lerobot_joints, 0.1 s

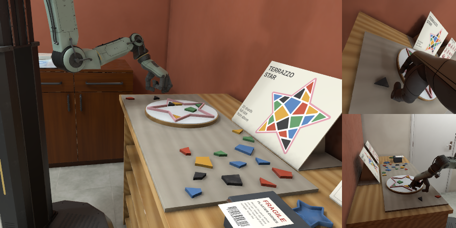R joints -55 0 105 -34 -90 64, 422 294 54, 0 -1 -100, 97 -24 0, 19, tips 22 30 129, 23 83 130, 8 52 89, -13 48 79. Torso joints 784. Base. Camera 564 -989 409, -5 94 -34, 99 8 7
{"j1.pos": -54.7, "j2.pos": -0.1, "j3.pos": 105.2, "j4.pos": -34.4, "j5.pos": -90.0, "j6.pos": 63.8, "grip.pos": 16, "thumb_x.pos": 22.1, "thumb_y.pos": 29.7, "thumb_z.pos": 128.5, "index_x.pos": 22.8, "index_y.pos": 82.5, "index_z.pos": 130.3, "middle_x.pos": 8.2, "middle_y.pos": 52.5, "middle_z.pos": 89.3, "ring_x.pos": -13.3, "ring_y.pos": 48.3, "ring_z.pos": 79.5, "t1.pos": 783.9, "forward.pos": 0.0, "left.pos": 0.0, "turn_left.pos": 0.0}

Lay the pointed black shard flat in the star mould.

{"j1.pos": -56.2, "j2.pos": -1.8, "j3.pos": 105.4, "j4.pos": -31.7, "j5.pos": -84.3, "j6.pos": 58.5, "grip.pos": 15, "thumb_x.pos": 22.2, "thumb_y.pos": 30.3, "thumb_z.pos": 127.8, "index_x.pos": 22.8, "index_y.pos": 83.0, "index_z.pos": 130.2, "middle_x.pos": 8.2, "middle_y.pos": 52.5, "middle_z.pos": 89.4, "ring_x.pos": -13.3, "ring_y.pos": 48.3, "ring_z.pos": 79.6, "t1.pos": 783.9, "forward.pos": 0.0, "left.pos": 0.0, "turn_left.pos": 0.0}
